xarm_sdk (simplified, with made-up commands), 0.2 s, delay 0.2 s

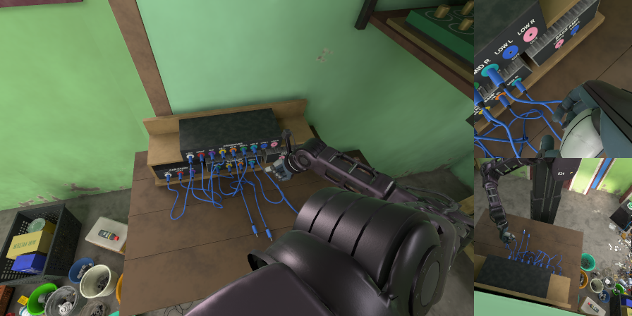R 329 -369 150, 52 61 -60, -2 -70 -72, 10, tips 15 23 91, 15 56 92, 5 37 63, -9 34 56, -18 33 50. Base. Head -41 54. Camera 105 -52 745, 45 -38 -81, -65 -76 0
arm.set_servo_cartesian([328.8, -369.5, 149.7, -129.8, -20.6, -24.5])
arm.set_gripper_position(106)
arm.move_thumb(14.6, 23.4, 90.8)
arm.move_index(14.6, 55.6, 91.6)
arm.move_middle(4.8, 36.6, 62.6)
arm.move_ring(-8.7, 34.0, 56.1)
arm.move_little(-18.2, 32.7, 49.9)
base.move(0.0, 0.0, 0.0)
head.move(-40.7, 53.9)

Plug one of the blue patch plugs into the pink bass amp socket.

arm.set_servo_cartesian([292.2, -343.9, 130.5, -139.2, -24.5, 10.9])
arm.move_thumb(14.6, 23.3, 90.8)
arm.move_index(14.3, 55.9, 91.5)
arm.move_middle(4.6, 36.8, 63.4)
arm.move_ring(-8.7, 34.0, 56.3)
arm.move_little(-18.0, 32.7, 50.0)
head.move(-40.7, 53.8)
